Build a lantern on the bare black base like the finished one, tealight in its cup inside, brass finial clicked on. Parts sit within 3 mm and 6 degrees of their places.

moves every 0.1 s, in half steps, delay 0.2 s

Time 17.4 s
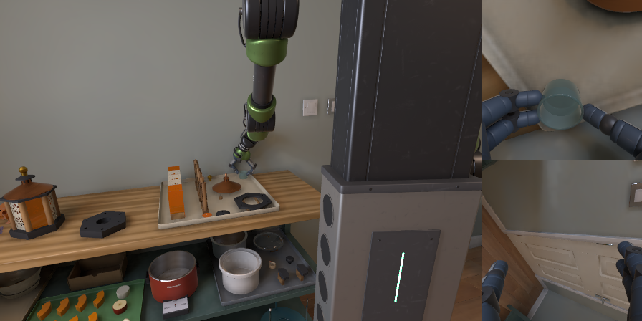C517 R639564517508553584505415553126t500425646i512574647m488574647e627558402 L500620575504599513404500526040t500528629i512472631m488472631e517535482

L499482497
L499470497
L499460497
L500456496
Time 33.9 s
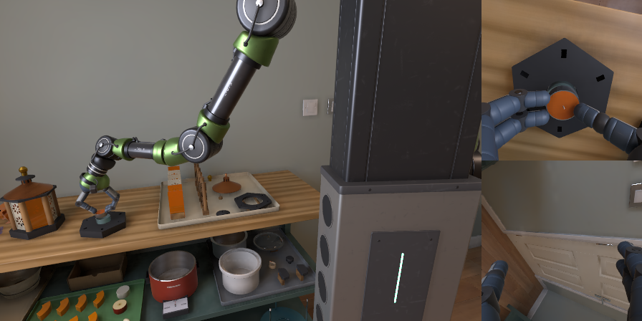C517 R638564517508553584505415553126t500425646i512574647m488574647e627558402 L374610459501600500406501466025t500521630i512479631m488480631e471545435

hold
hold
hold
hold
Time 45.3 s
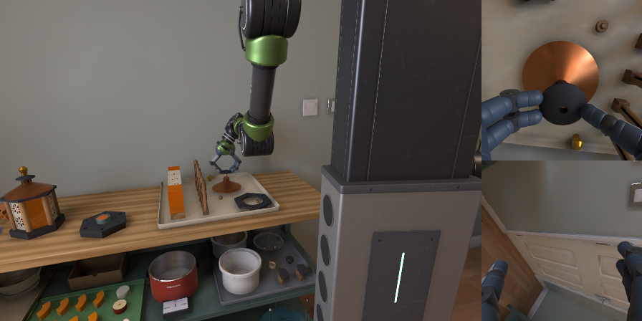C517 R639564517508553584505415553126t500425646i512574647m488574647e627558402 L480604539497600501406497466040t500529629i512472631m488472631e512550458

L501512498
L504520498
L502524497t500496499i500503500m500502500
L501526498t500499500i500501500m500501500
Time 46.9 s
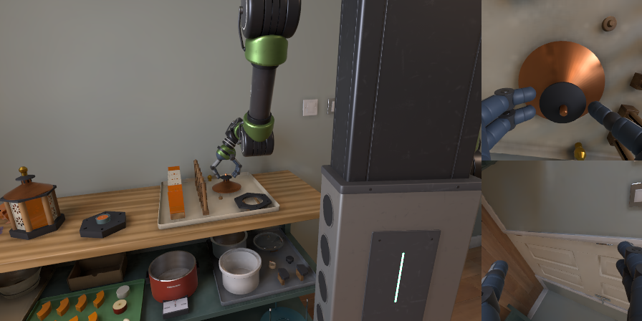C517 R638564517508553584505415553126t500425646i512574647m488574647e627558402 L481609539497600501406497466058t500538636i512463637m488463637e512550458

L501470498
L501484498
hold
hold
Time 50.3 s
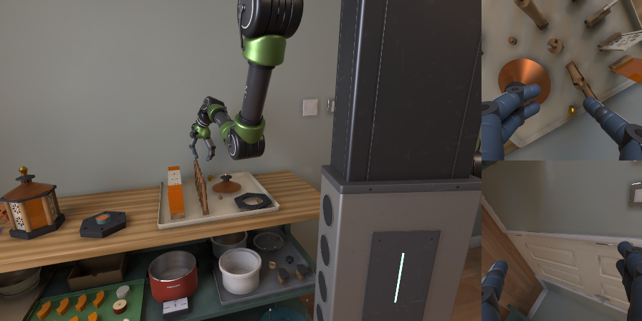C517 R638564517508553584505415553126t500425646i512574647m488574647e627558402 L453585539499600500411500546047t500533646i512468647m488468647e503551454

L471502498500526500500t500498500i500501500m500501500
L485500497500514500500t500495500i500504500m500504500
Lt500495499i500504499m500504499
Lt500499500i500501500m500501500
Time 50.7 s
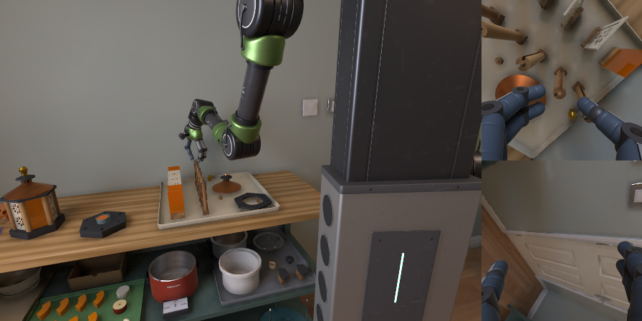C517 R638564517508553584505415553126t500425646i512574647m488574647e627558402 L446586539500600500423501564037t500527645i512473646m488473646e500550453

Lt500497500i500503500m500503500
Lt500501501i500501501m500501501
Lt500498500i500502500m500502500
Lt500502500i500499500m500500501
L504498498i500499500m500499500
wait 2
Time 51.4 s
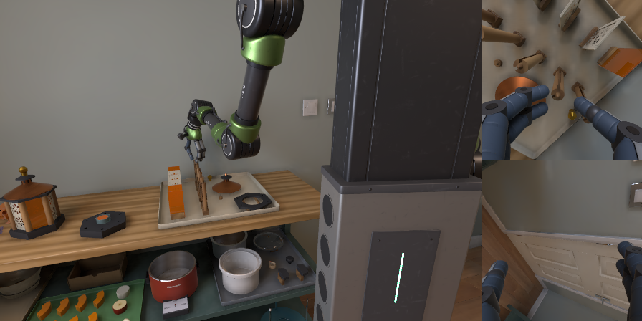C517 R638564517508553584505415553126t500425646i512574647m488574647e627558402 L446586539500600500424500565031t500524645i512476646m488476647e499550453

hold
hold
L504516498t500496500i500505500m500505500
L504532498
L504544498t500496500
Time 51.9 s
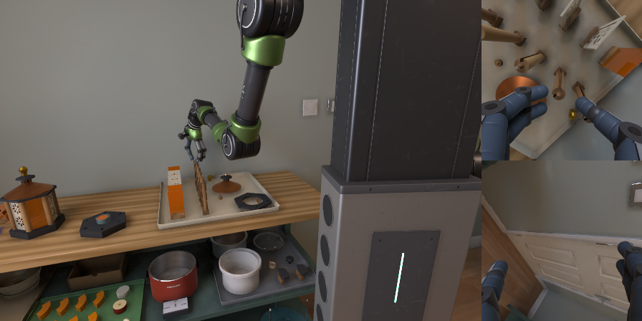C517 R638564517508553584505415553126t500425646i512574647m488574647e627558402 L446586539500600500424500565032t500525645i512476647m488476647e499550453

L503544499m500502499
L504532498m500501500
Lt500498499i500502499m500503499
Lt500501500i500499500m500499500
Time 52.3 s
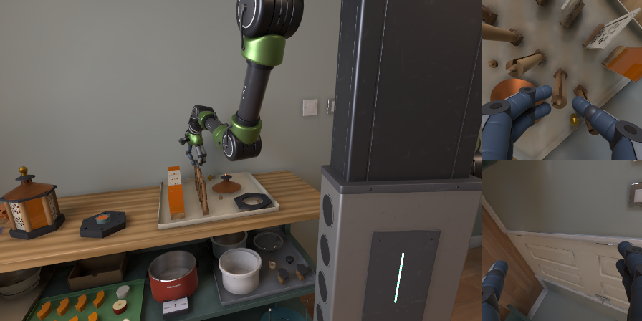C517 R638564517508553584505415553126t500425646i512574647m488574647e627558402 L447592539500600500424501565023t500521645i512481646m488481646e500551452

Lt500498500i500502500m500501500
Lm500502501
Lt500497501i500504501m500504501
Lt500496500i500504500m500504500
Lt500496500i500505500m500506500
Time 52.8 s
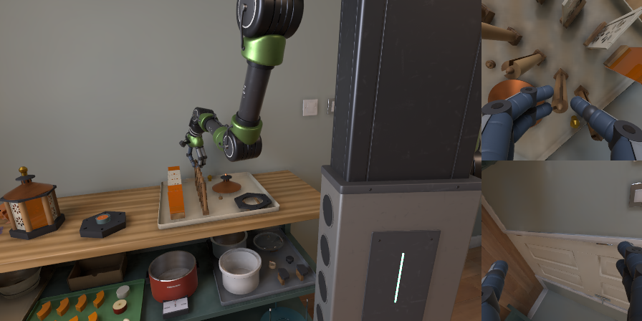C517 R638564517508553584505415553126t500425646i512574647m488574647e627558402 L447594538500600500424500565019t500519645i512482646m488482647e500551452

Li500502500m500502500
Lt500497499i500503499m500503499
Lt500494498i500505498m500504498
L499496497t500492497i500507497m500506497
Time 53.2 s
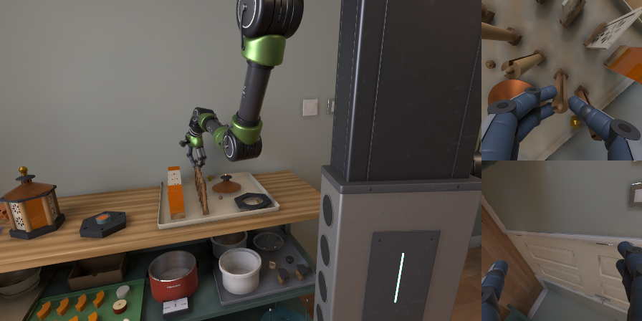C517 R638564517508553584505415553126t500425646i512574647m488574647e627558402 L447594538500600500424500565012t500515645i512486647m488486647e500551452

L499482497t500493497i500506498
L501464498i500506498m500506498
L501452498
L501448498
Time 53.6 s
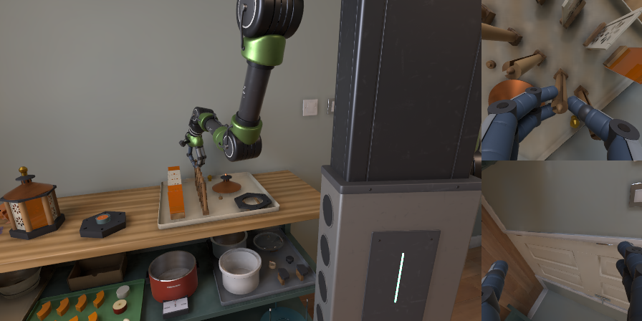C517 R638564517508553584505415553126t500425646i512574647m488574647e627558402 L447593538500600500424500565009t500514644i512487646m488488646e500551452

L501460498
hold
hold
hold
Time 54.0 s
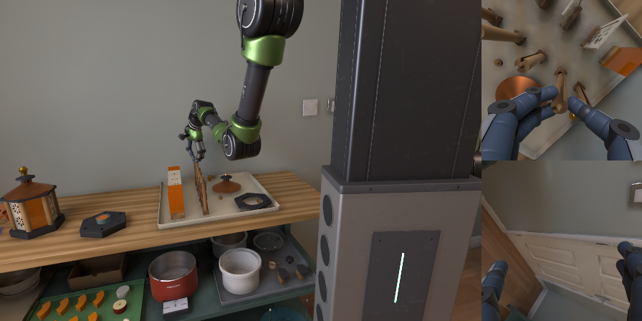C517 R638564517508553584505415553126t500425646i512574647m488574647e627558402 L447586538500600500424500565009t500514644i512487646m488488646e500551453

hold
L499476497
L499450494500496500500
L488412485500490500500
L476386470500480500500
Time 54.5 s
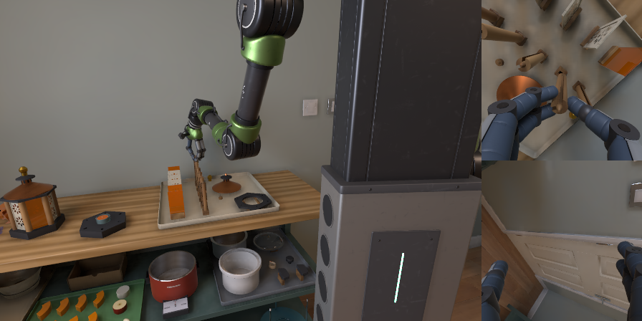C517 R638564517508553584505415553126t500425646i512574647m488574647e627558402 L447585538500600500424501565009t500514644i512487646m488488646e499551453

L451380443500462500500
L430388417500442500500
L408422391500426500500
L394452377501414498500
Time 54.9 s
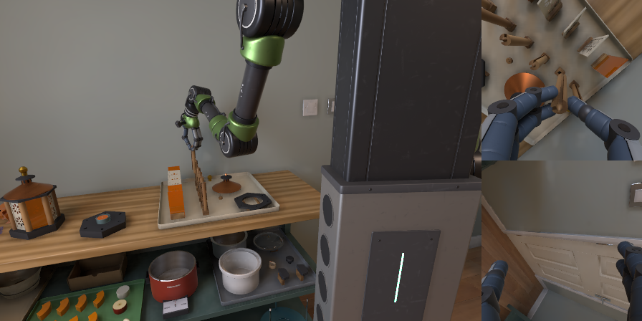C517 R638564517508553584505415553126t500425646i512574647m488574647e627558402 L443570535500600500418500557009t500514644i512487646m488488646e497549456

L386486367501408498500
L382508365500406500500
L382524365500406500500
L384530366500406500500
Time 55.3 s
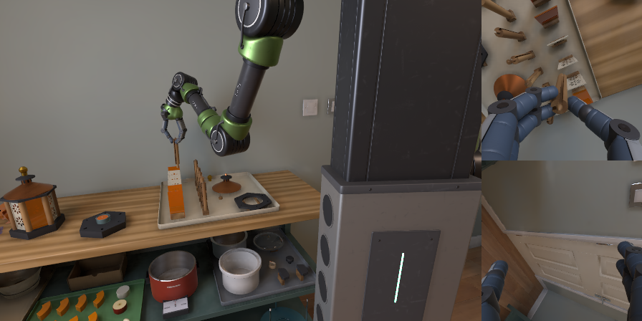C517 R638564517508553584505415553126t500425646i512574647m488574647e627558402 L427560517501600501402501517009t500514644i512487646m488488646e490547455

L384532366500406500500
L384532366500406500500
L384534366500406500500
L385534364498408499500
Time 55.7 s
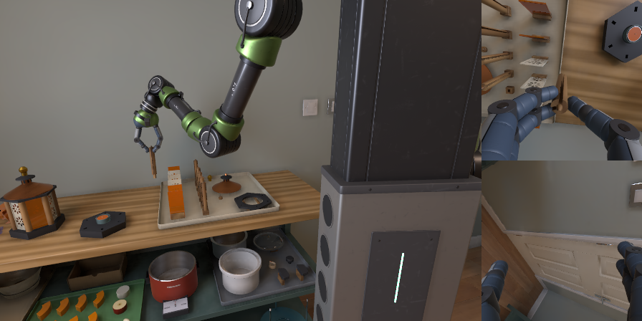C517 R638564517508553584505415553126t500425646i512574647m488574647e627558402 L408564497501600502406502466009t500514644i512487646m488488646e482546450

L385532364498408499500
L385532364498408499500
L386536367500408500500
L391542373500410500500
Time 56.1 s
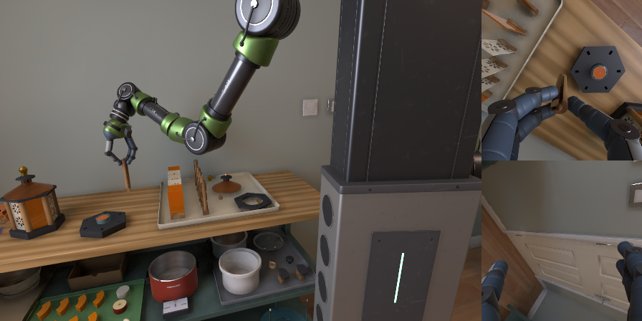C517 R638564517508553584505415553126t500425646i512574647m488574647e627558402 L389570476501600503435503424009t500514644i512487646m488488646e471542446

L404552386500420500500
L423560405500434500500
L450560434500456500500
L471554460500474500500
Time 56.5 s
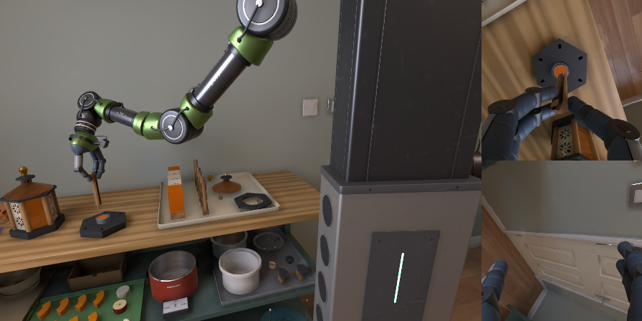C517 R638564517508553584505415553126t500425646i512574647m488574647e627558402 L371577456501600503479503402009t500514644i512487646m488488646e455531441

L490538482
L498520492
hold
hold
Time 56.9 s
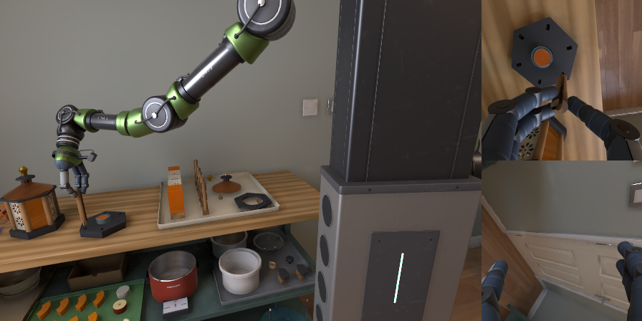C517 R638564517508553584505415553126t500425646i512574647m488574647e627558402 L364586447501600503499503400009t500514644i512487646m488488646e447523439

hold
L502502497
L502506497
L502510497
L503512499
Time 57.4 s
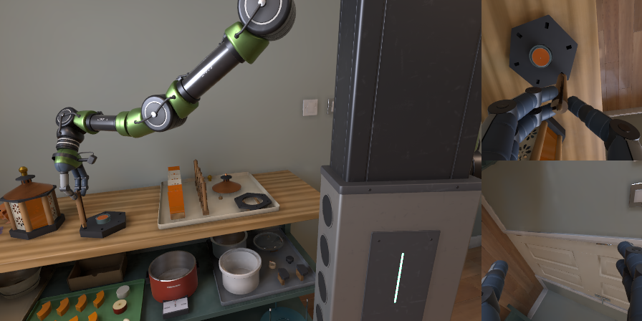C517 R638564517508553584505415553126t500425646i512574647m488574647e627558402 L364587447500600503499503400009t500514644i512487646m488488646e447523439

hold
L503504499
hold
hold
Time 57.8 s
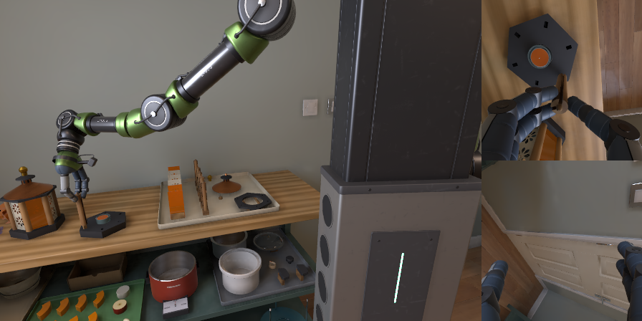C517 R638564517508553584505415553126t500425646i512574647m488574647e627558402 L364589447500600503499503400009t500514644i512487646m488488646e447523439

L502498497
hold
L502502497
L502508497
L504514498t500497499i500504499m500502499
L504516498t500499500i500501500m500501500
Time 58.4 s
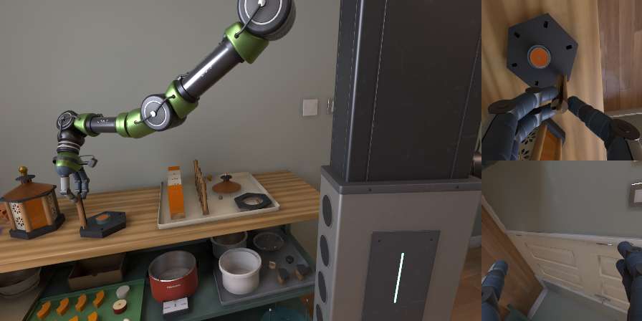C517 R638564517508553584505415553126t500425646i512574647m488574647e627558402 L364590447500600503499503400009t500514644i512487646m488488646e447522439

L504514498t500501500i500498500m500498500
Lt500503500i500497500m500497500
L501502498t500504500i500496500m500496500
Lt500507500i500493500m500492500
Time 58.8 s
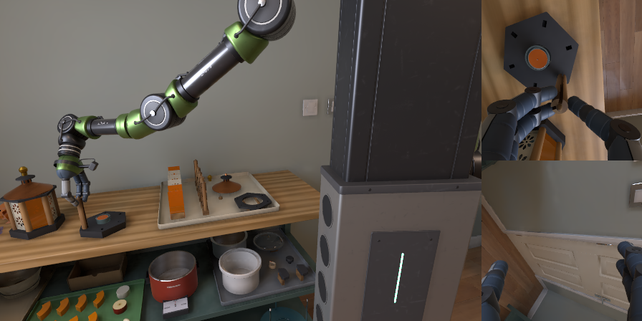C517 R638564517508553584505415553126t500425646i512574647m488574647e627558402 L364593447500600503499503400012t500515645i512486646m488486646e446522439

hold
hold
L504480498t500502500i500498500
L506464502t500503501i500497500m500497500
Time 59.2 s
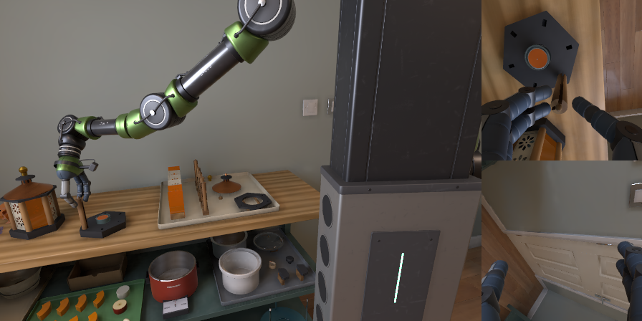C517 R638564517508553584505415553126t500425646i512574647m488574647e627558402 L364593447500600503499503400025t500522645i512479646m488479646e446522439

L524450518500508500500
L549448539500520500500
L581458566499532502500
L605470589499542502500
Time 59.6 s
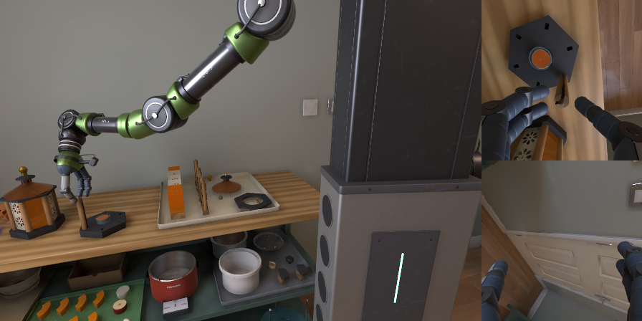C517 R638564517508553584505415553126t500425646i512574647m488574647e627558402 L365588449500600503497503400031t500524646i512476646m488476646e447524439

L622482602499548502500
L628490608500550500500
L629494609500552500500
L629494609500552500500
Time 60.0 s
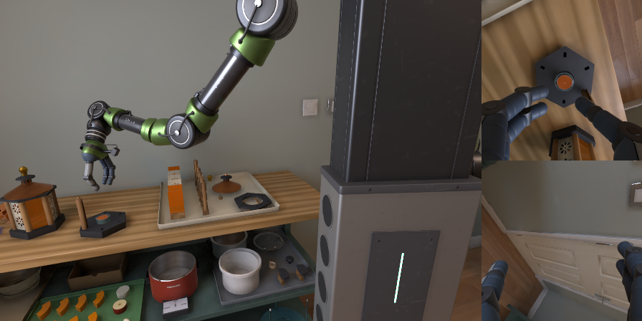C517 R638564517508553584505415553126t500425646i512574647m488574647e627558402 L381584462500600503475502403032t500525646i512476646m488476646e462537442

L629496609498552499500
L629496609498552499500
L629496609498552499500
L629496609500552500500
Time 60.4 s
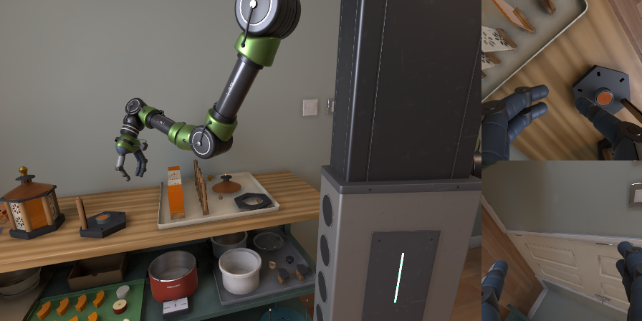C517 R638564517508553584505415553126t500425646i512574647m488574647e627558402 L401583480500600502449502414032t500525646i512476646m488476646e478546445

L629496609500550500500
L629496609500550500500
L627496610500552500500
L626498607500550500500
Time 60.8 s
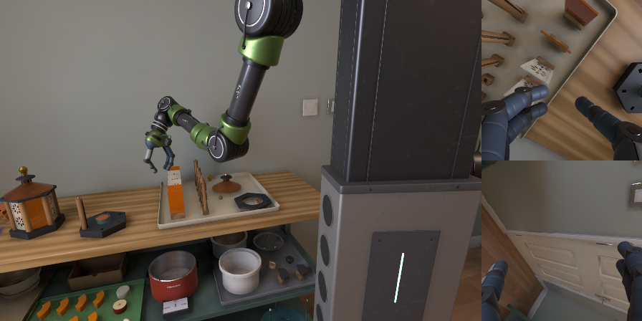C517 R638564517508553584505415553126t500425646i512574647m488574647e627558402 L422583498500600501427501432032t500525646i512476646m488476646e490550448

L615502598500548500500
L601506587500540500500
L578514564500532500500
L555518545501522498500
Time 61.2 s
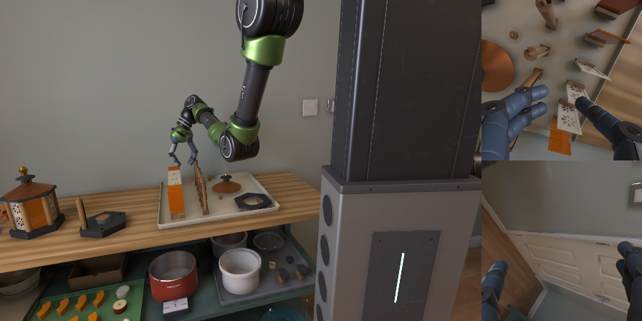C517 R638564517508553584505415553126t500425646i512574647m488574647e627558402 L441583515500600500411500454032t500525646i512476646m488476646e498551451

L531516525
hold
hold
hold
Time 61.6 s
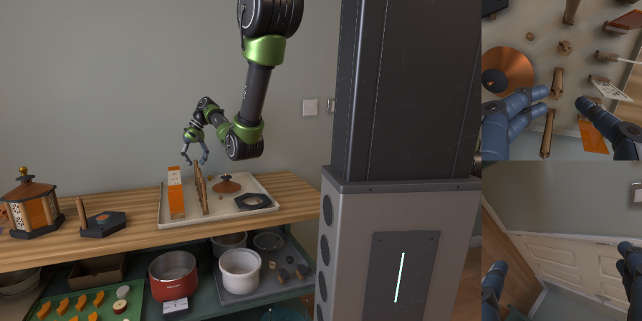C517 R638564517508553584505415553126t500425646i512574647m488574647e627558402 L450585522500600500406500466032t500525646i512476646m488476646e502551453

hold
L501514498t500495500i500504500m500504500
L504532498i500505500
L504544498m500504500
L504544498t500497499m500502500
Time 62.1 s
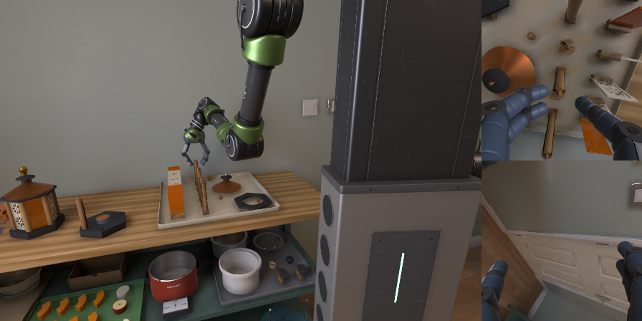C517 R638564517508553584505415553126t500425646i512574647m488574647e627558402 L450586523500600500406501466030t500524646i512477646m488476646e502551453

L501532498t500494498i500504499m500504499
Lt500501500i500501500m500501500
Lt500502501
Lt500498501i500503501m500502501
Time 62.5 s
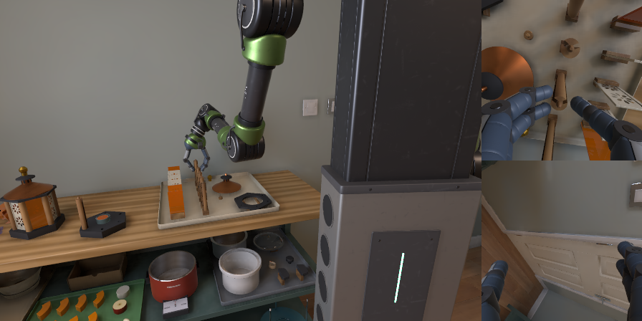C517 R638564517508553584505415553126t500425646i512574647m488574647e627558402 L451593523501600500406501466020t500518645i512481646m488481646e503552451

Li500504500m500504500
Lt500495500i500505500
Lt500496500i500505500m500505500
Lt500499500i500501500m500500501
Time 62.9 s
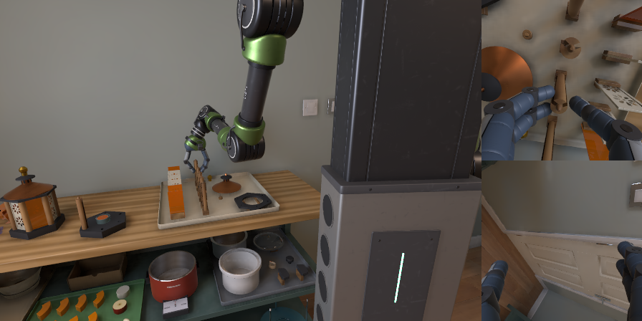C517 R638564517508553584505415553126t500425646i512574647m488574647e627558402 L450594523500600500406501466016t500517646i512484647m488483647e503552451

Lt500497498i500502498m500502499
Lt500493497i500504498m500504498
Lt500492497i500506498m500506498
L501494498m500505498
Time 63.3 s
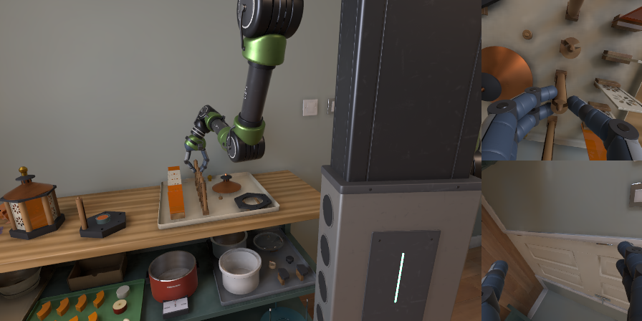C517 R638564517508553584505415553126t500425646i512574647m488574647e627558402 L450594523500600500406501466011t500514645i512486646m488485646e503552451

L501482498i500506498m500506498
L501464498
L501452498
L501450498
